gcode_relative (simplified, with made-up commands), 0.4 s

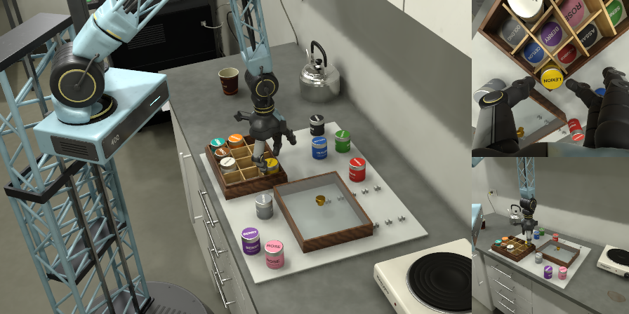R 434 317 100, -1 6 -100, 10 99 6, 59, tips 0 -42 175, 30 104 172, 0 41 178, -30 104 172. Base. Camera 1079 -1109 1204, -39 72 -57, 91 41 -10

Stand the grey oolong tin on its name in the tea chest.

G91 G1 X20.3 Y-68.5 Z17.0 A-0.7 B-0.2 C0.1 S67.8
M100 (thumb) 0.0 1.0 0.0
M100 (index) 0.0 12.1 -9.7
M100 (ring) 0.0 11.1 -9.0
